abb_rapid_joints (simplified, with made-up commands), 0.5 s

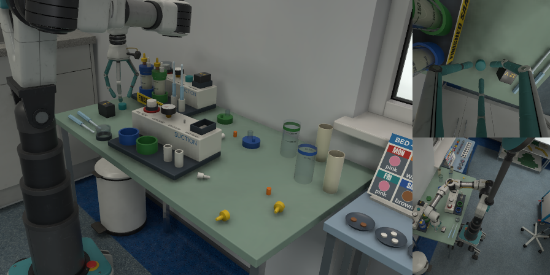R joints 81 -12 -97 73 -99 82 87, 380 262 851, 0 0 -100, -100 0 0, 48, tips 0 -30 199, 27 16 199, -26 16 199. Torso joints 380. Base. Camera -241 -1096 1394, 55 72 -44, 80 -59 3
MoveAbsJ [80.5,-11.9,-97.2,73.2,-98.8,82.5,86.6], v10, fine, tool0;
g_MoveTo 48.3;
Set_thumb [0.0,-30.4,199.0];
Set_index [26.8,15.6,198.9];
Set_middle [-26.1,15.5,199.2];
Set_torso [380.2];
Set_base [0.0,0.0,0.0];

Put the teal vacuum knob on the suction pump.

MoveAbsJ [80.4,-11.7,-97.3,73.2,-99.0,82.1,86.2], v10, fine, tool0;
g_MoveTo 48.0;
Set_index [26.8,15.8,198.9];
Set_middle [-26.1,15.6,199.1];
Set_base [0.0,0.1,0.0];
